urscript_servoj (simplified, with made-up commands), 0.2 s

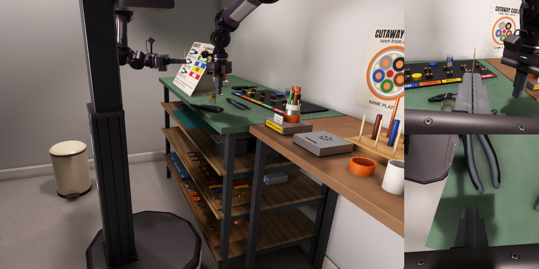R joints 69 18 -106 100 -71 -24 59, 340 -25 949, 0 0 -100, 93 37 0, 0. L joints -4 61 -99 112 79 22 34, 260 165 1055, 90 -44 0, -44 -90 0, 0. Torso joints 930. Base. Camera -212 -1037 1187, 40 85 -35, 91 -42 2
right: servoj([1.2009, 0.3153, -1.8455, 1.7390, -1.2394, -0.4168, 1.0298])
right: rq_move(255)
left: servoj([-0.0711, 1.0682, -1.7214, 1.9576, 1.3806, 0.3853, 0.5942])
left: rq_move(255)
set_torso([0.930])
set_base([0.000, 0.000, 0.0000])

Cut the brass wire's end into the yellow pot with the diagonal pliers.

set_base([0.001, -0.003, 0.0970])
